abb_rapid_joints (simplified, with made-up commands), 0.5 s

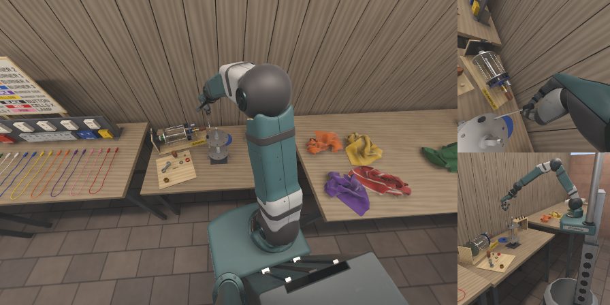R joints -8 25 99 15 -13, 669 91 385, 8 -12 -99, 95 31 4, 3, tips 16 34 124, 16 58 125, 6 45 65. Torso joints 704. Camera 10 154 926, 56 -15 -82, -26 -96 0
MoveAbsJ [-7.8,25.4,99.0,15.4,-12.7], v10, fine, tool0;
g_MoveTo 2.6;
Set_thumb [15.7,33.8,124.0];
Set_index [15.8,58.3,125.3];
Set_middle [6.1,44.7,64.6];
Set_torso [704.3];

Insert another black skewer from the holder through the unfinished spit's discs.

MoveAbsJ [-7.8,28.7,101.2,9.5,-13.2], v80, fine, tool0;
g_MoveTo 0.0;
Set_thumb [16.4,38.5,122.7];
Set_index [16.3,52.7,123.6];
Set_middle [5.9,44.7,64.9];
